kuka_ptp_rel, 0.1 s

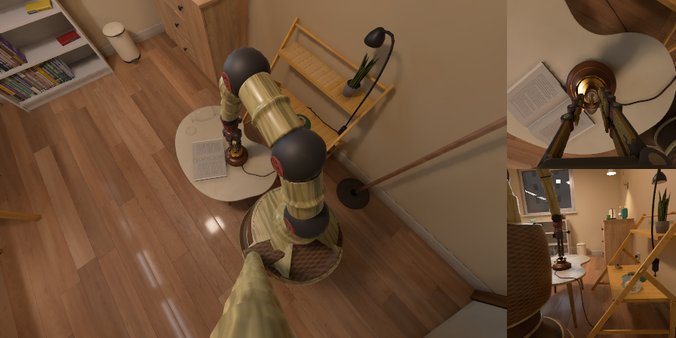R joints -7 31 39 88 1 22 -127, 556 72 223, -1 0 -100, -73 -69 1, 33. Torso joints 17. Base. Camera 30 170 1181, 34 -14 -93, -38 -92 0

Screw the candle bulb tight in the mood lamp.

PTP_REL {A1 -0.04, A2 0.01, A3 0.15, A4 0.01, A5 -0.24, A6 -0.39, A7 12.12}
GRIP(28.9)
